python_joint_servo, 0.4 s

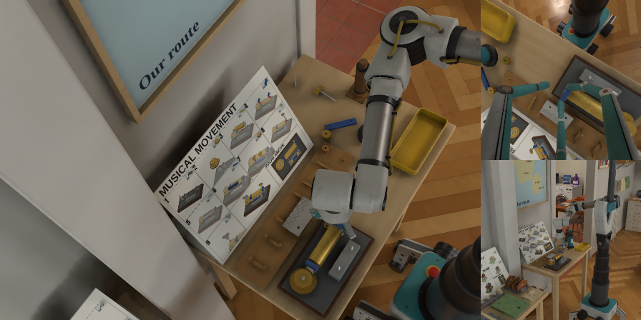R joints 78 -1 -102 112 78 -95 21, 342 137 889, 2 -21 -98, -7 98 -21, 41, tips 0 -33 199, 20 12 200, -20 12 200. Torso joints 427. Base. Camera 124 563 2134, 37 -29 -88, -77 -63 -12
arm.servo_j([1.361, -0.022, -1.787, 1.951, 1.357, -1.660, 0.367])
arm.gripper.move(0.041)
arm.move_thumb(0.000, -0.033, 0.199)
arm.move_index(0.020, 0.012, 0.200)
arm.move_middle(-0.020, 0.012, 0.200)
torso.move(0.427)
base.move(0.000, 0.000, 0.000)

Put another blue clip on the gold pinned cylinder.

arm.servo_j([1.344, -0.028, -1.810, 1.930, 1.341, -1.652, 0.359])
arm.gripper.move(0.026)
arm.move_thumb(0.000, -0.034, 0.199)
arm.move_index(0.008, 0.011, 0.197)
arm.move_middle(-0.009, 0.011, 0.198)
